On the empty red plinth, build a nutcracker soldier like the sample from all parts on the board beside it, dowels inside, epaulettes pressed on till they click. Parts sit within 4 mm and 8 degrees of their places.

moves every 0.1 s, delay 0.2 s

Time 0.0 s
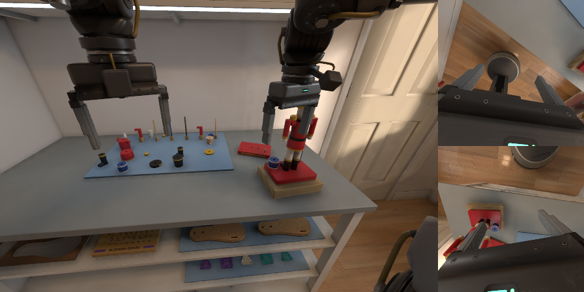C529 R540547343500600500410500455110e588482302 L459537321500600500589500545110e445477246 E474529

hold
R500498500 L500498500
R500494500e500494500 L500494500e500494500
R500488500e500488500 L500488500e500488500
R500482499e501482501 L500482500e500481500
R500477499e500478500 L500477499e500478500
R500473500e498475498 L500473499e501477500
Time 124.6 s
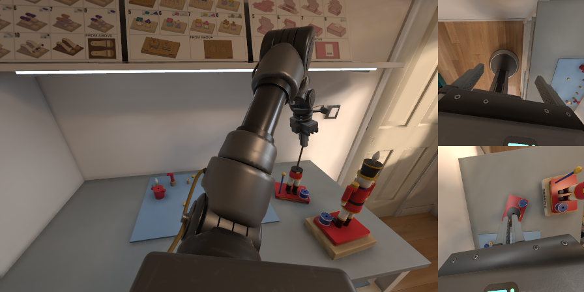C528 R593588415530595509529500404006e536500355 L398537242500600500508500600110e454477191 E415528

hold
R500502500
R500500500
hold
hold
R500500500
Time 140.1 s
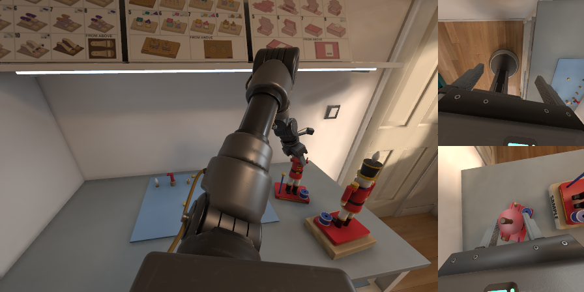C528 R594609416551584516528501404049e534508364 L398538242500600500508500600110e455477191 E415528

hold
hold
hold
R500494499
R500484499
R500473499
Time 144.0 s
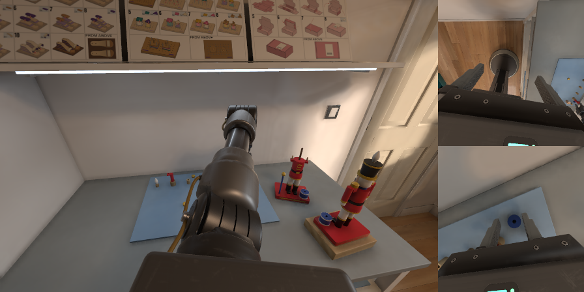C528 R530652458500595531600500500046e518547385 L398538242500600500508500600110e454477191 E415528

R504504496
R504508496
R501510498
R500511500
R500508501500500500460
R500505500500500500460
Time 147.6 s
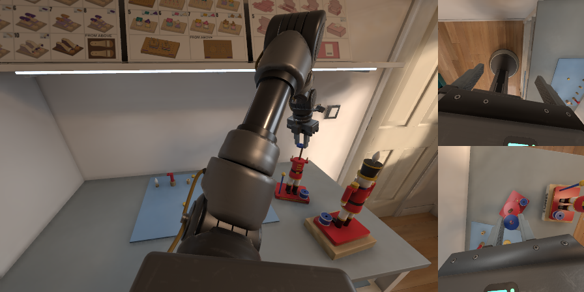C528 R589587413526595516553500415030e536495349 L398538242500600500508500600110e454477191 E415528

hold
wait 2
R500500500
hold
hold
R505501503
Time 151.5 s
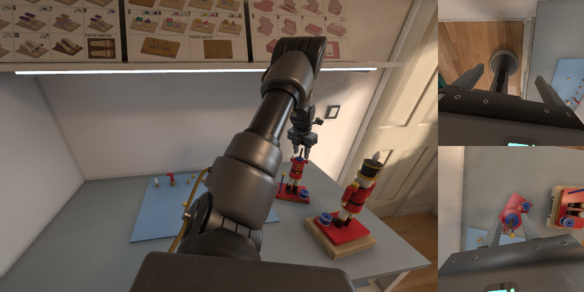C528 R593599416526595516553500415041e542503354 L398538242500600500508500600110e454477191 E415528

R471490497500505501500e478485498
R459511497500506500500e476491504
R449527502500508500500e476498511
R445533508500510500497
R446535517500511501500
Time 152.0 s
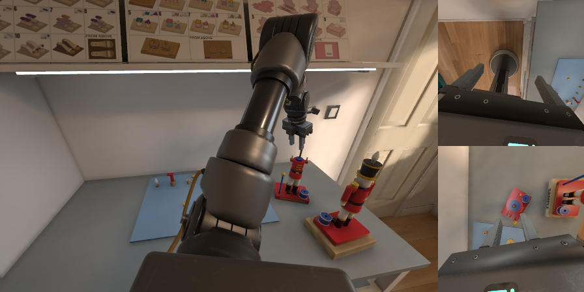C528 R583590415527595515547501412038e533495352 L398538242500600500508500600110e454477191 E415528

R446535524500511501500
R445532529501511501500
R444529530501510500500
R442527531500508500500
R442526531499507500497
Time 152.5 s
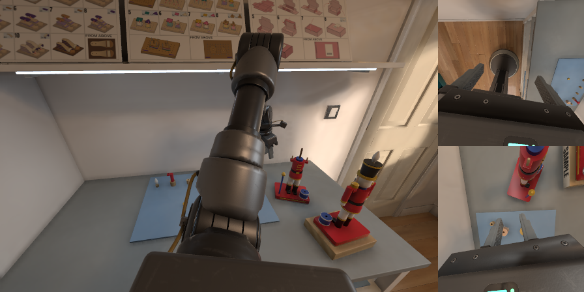C528 R558605422529595511532501405035e521502364 L398538242500600500508500600110e454477191 E415528

R445525532499506500500
R449527532500505500500
R458531528500503500500
R469534521500502500500
R483531512
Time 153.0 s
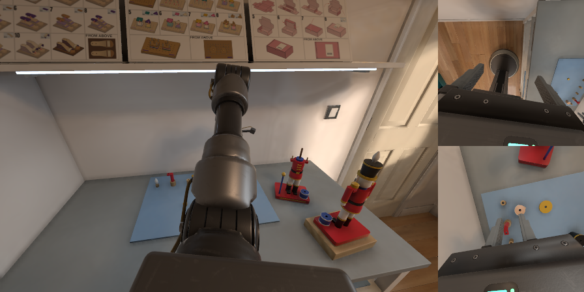C528 R527620439530595506518500402032e506520378 L398538242500600500508500600110e455477191 E415528

R493525505
R499515500
R500508499
hold
hold
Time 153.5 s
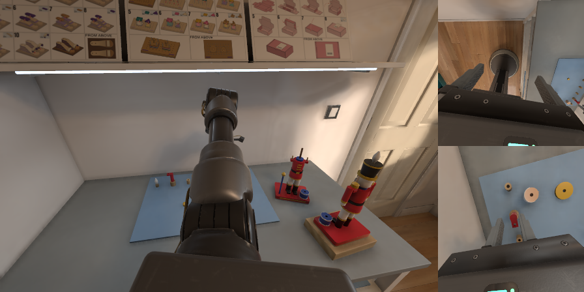C528 R519634445531595505516500401032e500535384 L398538242500600500508500600110e454477190 E415528

hold
hold
hold
R503501498500501500500
R504504497
R503511497
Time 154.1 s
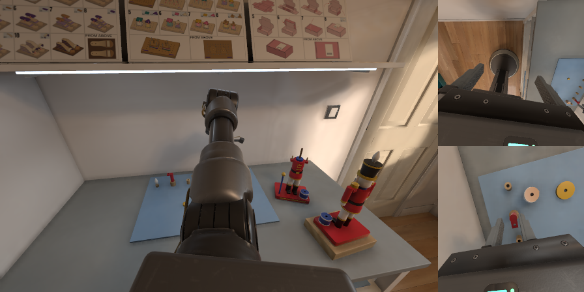C528 R519635445530595505516500401032e500535384 L398538242500600500508500600110e454477191 E415528

R501517499
R500518500
R501515500500500500467
R501508500
hold
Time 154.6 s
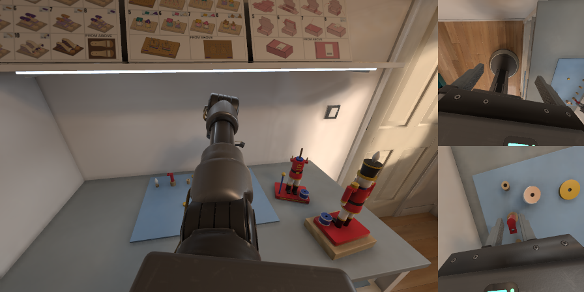C528 R520642444530595505515500401032e501539385 L398538242500600500508500600110e454477191 E415528

hold
hold
hold
hold
hold
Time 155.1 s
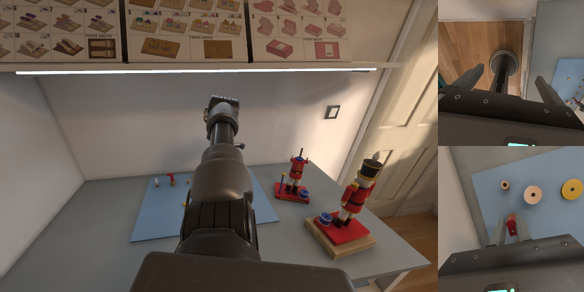C528 R520643445530595505515500401017e501541385 L398538242500600500508500600110e454477191 E415528

R500499500
R500492500
R500484500
R500475499
R501470497
R506467486500501500500e502465489
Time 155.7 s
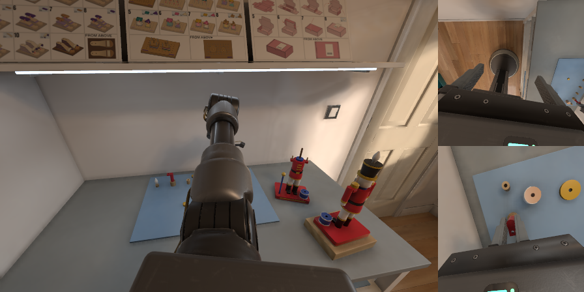C528 R520641444530595505515500401016e501539385 L398538242500600500508500600110e454477191 E415528

R513468473500503500500
R522472460499504500500
R529476452498505499500
R535479448497506499500
R540481448496507499500
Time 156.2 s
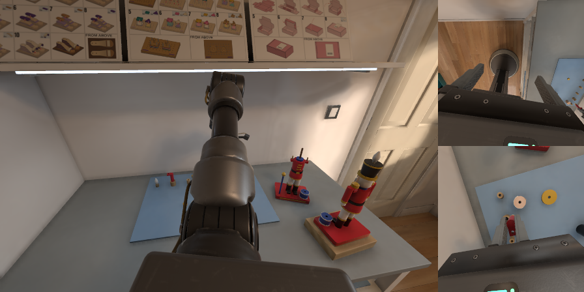C528 R525625435531595504512500401016e505521378 L398538242500600500508500600110e455477191 E415528

R546482451496508499500
R550482455496509498500
R555482461498509498500
R558482467499508499500e522485480
R561481473500508500500e524489482
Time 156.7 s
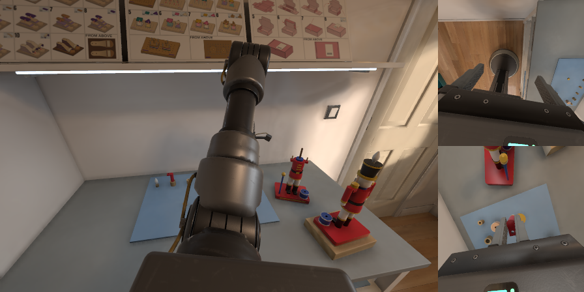C528 R543617413532595496502496400016e518505366 L398538242500600500508500600110e454477191 E415528

R563480479500507500500e526493483
R564480487501507500500
R564480493502507500500
R564479500503506500500
R562479506503505500500
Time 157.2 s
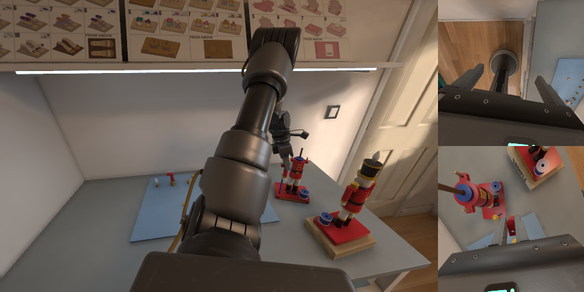C528 R576606398531595491487495401016e531499357 L398537242500600500508500600110e454477191 E415528

R558479512503504500500
R550482517502503500500
R540488520502502499500
R529496519501502499500
R517504513
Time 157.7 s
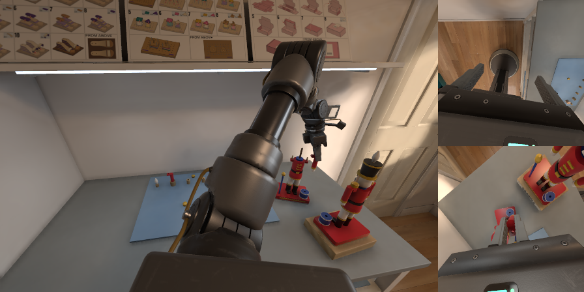C528 R606596402529595493478499402016e544507356 L398537242500600500508500600110e454477191 E415528

R507509506
R502509501
R500505499
hold
hold
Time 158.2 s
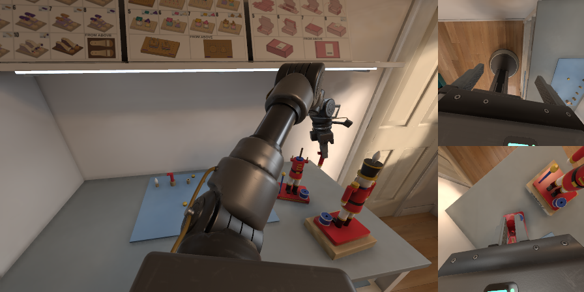C528 R614597407530595493476500403016e548516360 L398537242500600500508500600110e454477191 E415528

hold
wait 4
R492501505
R484502510
R481502512
R483502510
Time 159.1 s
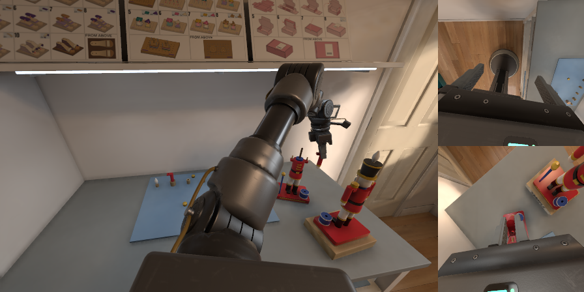C528 R612598409530595493476500403016e548516361 L398537242500600500508500600110e454477191 E415528

R487507506500500501500
R491511503
R495512501
R498509500
R499508500
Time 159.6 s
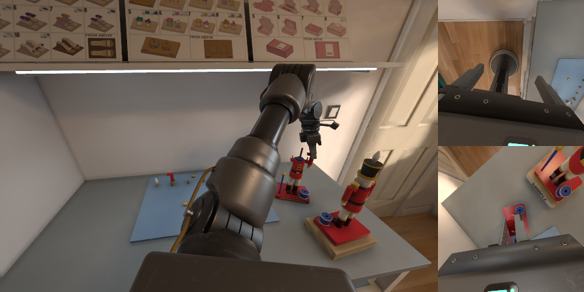C528 R605602412529595493476500403016e545517363 L398537242500600500508500600110e455477191 E415528

R500507500
R500505500
hold
hold
hold
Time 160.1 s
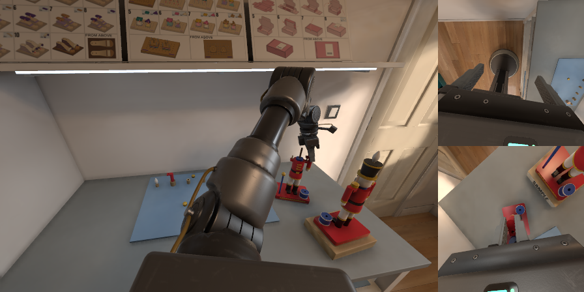C528 R605605412529595493476500403016e545519364 L398537242500600500508500600110e455477191 E415528

R500507498
R501513498500499500512
R501512498
hold
hold
R499498500
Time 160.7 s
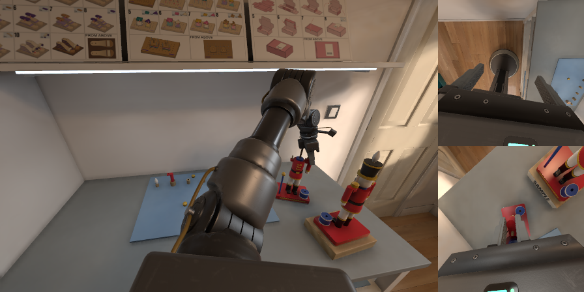C528 R605609412529595493477500403026e546520364 L398537242500600500508500600110e454477191 E415528

R499489500
R500479500
R501469498
R499464496
R493464486500499501500
